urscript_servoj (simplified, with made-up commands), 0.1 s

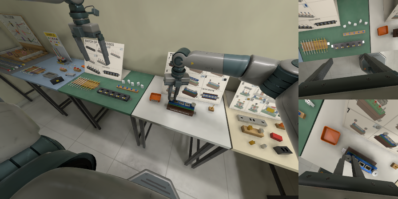R joints 96 9 -96 88 -85 85 -123, 602 48 866, 0 0 -100, 37 -93 0, 25. L joints -23 128 24 96 124 -84 19, 535 487 1071, 0 0 -100, 0 -100 0, 128. Torso joints 597. Camera 131 30 1322, 65 24 -73, 35 -94 0
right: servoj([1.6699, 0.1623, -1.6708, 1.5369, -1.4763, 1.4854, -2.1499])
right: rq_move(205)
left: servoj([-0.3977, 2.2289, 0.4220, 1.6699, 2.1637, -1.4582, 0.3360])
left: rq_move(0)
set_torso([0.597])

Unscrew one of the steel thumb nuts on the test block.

right: servoj([1.6631, 0.1626, -1.6608, 1.5379, -1.4819, 1.4944, -2.4394])
right: rq_move(229)
left: servoj([-0.3968, 2.2291, 0.4220, 1.6703, 2.1638, -1.4587, 0.3362])
